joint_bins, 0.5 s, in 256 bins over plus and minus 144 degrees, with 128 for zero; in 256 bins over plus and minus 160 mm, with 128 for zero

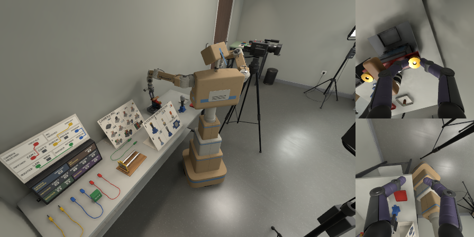R joints 117 16 -129 75 -66 32 -72, 477 -243 1126, 0 0 -100, -78 -63 0, 38, tips 0 -28 146, 0 27 146. L joints 95 51 -126 50 -66 23 -66, 413 570 995, 0 0 -100, 93 37 0, 19, tips 0 18 145, 0 -18 146. Torso joints 650. Base. Camera -1280 602 2033, 76 -15 -63, -20 -98 0

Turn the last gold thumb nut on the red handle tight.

128 128 128 128 128 128 128 77 128 128 128 128 128 128 129 128 126 128 129 129 122 8 128 128 128 128 128 128 128 128 128 128
